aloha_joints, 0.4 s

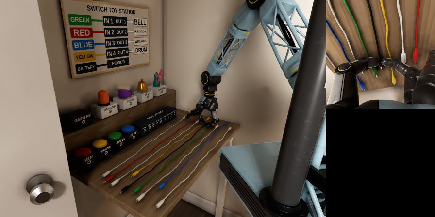R joints 4 41 11 107 -13 32 -13, 709 58 7, 3 1 -100, 88 48 3, 6, tips 0 -16 159, 30 124 157, 0 12 161, -30 124 157. Torso joints 438. Base. Camera -346 504 528, 92 -17 -35, -18 -98 0
[0.066, 0.719, 0.196, 1.861, -0.228, 0.553, -0.227, 0.04, 0.000, -0.016, 0.159, 0.030, 0.124, 0.157, 0.000, 0.012, 0.161, -0.030, 0.124, 0.157, 0.438, 0.000, 0.000, 0.000]

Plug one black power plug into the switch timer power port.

[0.067, 0.716, 0.198, 1.861, -0.227, 0.555, -0.228, 0.00, 0.000, -0.012, 0.156, 0.030, 0.118, 0.162, 0.000, 0.005, 0.157, -0.030, 0.118, 0.162, 0.438, 0.000, 0.000, 0.000]
